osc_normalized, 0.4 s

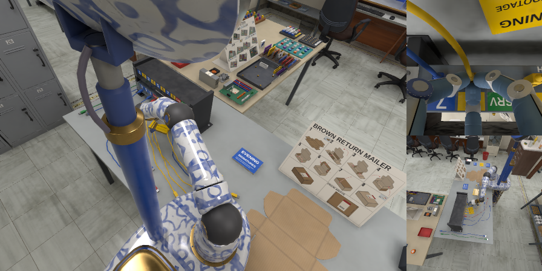R 390 569 87, 73 0 -69, 34 87 36, 3, tips 0 -14 146, 9 2 146, -5 1 145. Base. Camera -151 -59 944, 51 39 -77, 68 -73 8

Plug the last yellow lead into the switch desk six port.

[-0.107, 0.002, 0.018, 0.000, 0.000, 0.000, 0.77, 0.000, -0.061, 0.015, 0.089, 0.053, 0.026, -0.091, 0.055, 0.020, 0.003, 0.001, -0.004]
